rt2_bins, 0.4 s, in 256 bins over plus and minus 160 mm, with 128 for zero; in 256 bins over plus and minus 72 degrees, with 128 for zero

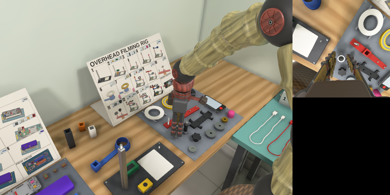R 461 -121 58, 1 0 -100, 58 -82 0, 40. Base. Camera 32 440 795, 57 -52 -64, -67 -74 0

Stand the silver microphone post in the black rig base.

0 128 128 128 128 128 128 226 128 128 128
